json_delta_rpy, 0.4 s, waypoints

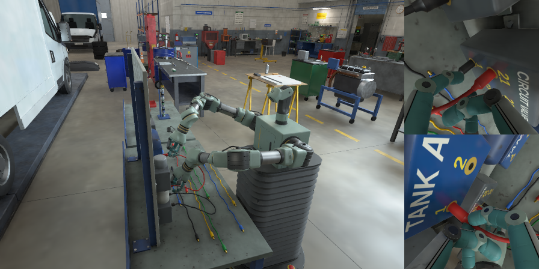R 645 -75 317, 50 8 -86, -86 4 -50, 15, tips 0 28 102, 9 -2 132, -8 -2 132. L 646 -19 153, 50 -22 -84, 87 13 48, 31, tips 0 -28 102, 19 -11 147, -18 -11 146. Base. Camera 821 1081 973, -27 -87 -42, -96 29 1

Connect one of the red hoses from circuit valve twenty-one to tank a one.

{"right": {"position": {"x": -4.4, "y": 0.4, "z": 1.0}, "rotation": {"roll": 0.0, "pitch": 0.1, "yaw": 0.0}, "grip": 0.36, "thumb": {"thumb_x": 0.0, "thumb_y": -0.1, "thumb_z": 0.1}, "index": {"index_x": 22.5, "index_y": 19.2, "index_z": 12.8}, "middle": {"middle_x": -25.7, "middle_y": 19.9, "middle_z": 14.1}}, "left": {"position": {"x": -1.2, "y": -0.1, "z": 1.0}, "rotation": {"roll": 0.0, "pitch": -0.1, "yaw": 0.0}, "thumb": {"thumb_x": 0.0, "thumb_y": -0.2, "thumb_z": -0.2}, "index": {"index_x": 0.3, "index_y": 0.4, "index_z": -0.6}, "middle": {"middle_x": -0.4, "middle_y": 0.2, "middle_z": 0.0}}, "base": {"forward": -0.2, "left": 0.0, "turn_left": 0.0}}
